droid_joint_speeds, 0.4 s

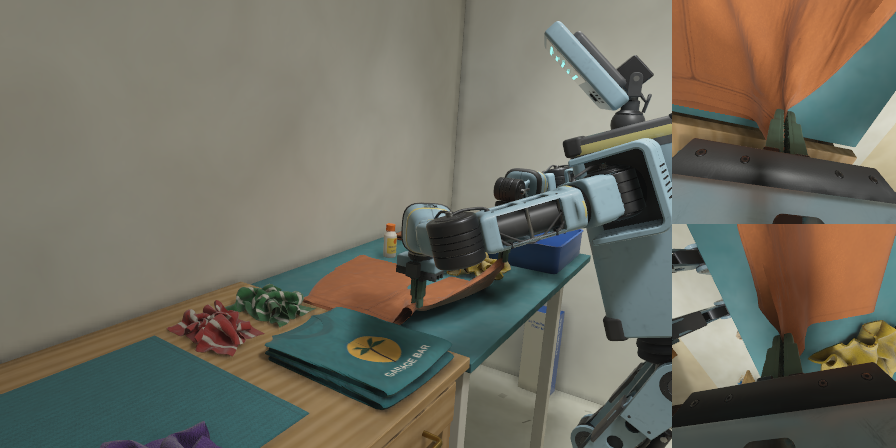R joints 91 34 -85 121 -105 94 -4, 374 -113 919, 0 -2 -100, 100 -1 0, 3. L joints 86 53 -83 109 73 -84 146, 448 270 875, 1 1 -100, -100 -1 -1, 4. Torso joints 466. Base. Camera -157 1381 1381, 60 -76 -24, -78 -62 2

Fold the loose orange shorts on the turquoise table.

[0.16, -0.04, 0.12, -0.17, 0.13, 0.07, -0.17, 1.00, 0.11, -0.01, -0.01, -0.02, 0.03, -0.01, -0.01, 1.00, 0.001, 0.000, 0.000, 0.000]
